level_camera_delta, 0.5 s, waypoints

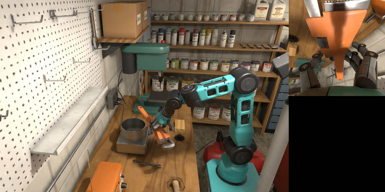R 68 638 907, -34 90 27, -84 -16 -51, 53, tips 0 -41 122, 19 42 123, 0 27 123, -19 24 123. Camera 892, 0 44 90, 100 0 0

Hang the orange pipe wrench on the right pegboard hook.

R404343503531442523485t500534492i500480498m500482495r500481494
